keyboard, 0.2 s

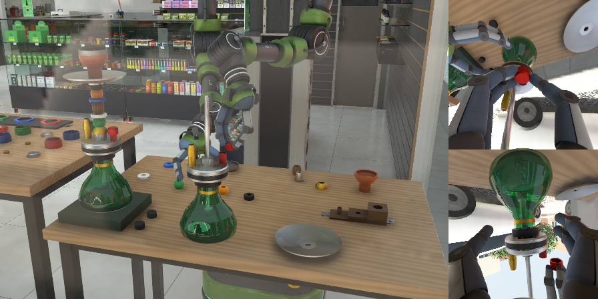R -61 441 1146, 21 47 -86, 97 0 23, 101, tips 0 -60 145, 12 58 146, -12 58 147. L 16 340 1109, -17 97 -15, 71 1 -71, 18, tips 0 18 145, 12 -17 146, -12 -16 147. Base. Camera 1277, 0 31 95, 100 0 0

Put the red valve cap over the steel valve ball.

R> x1 L> a15 r12 s14 e5 x15
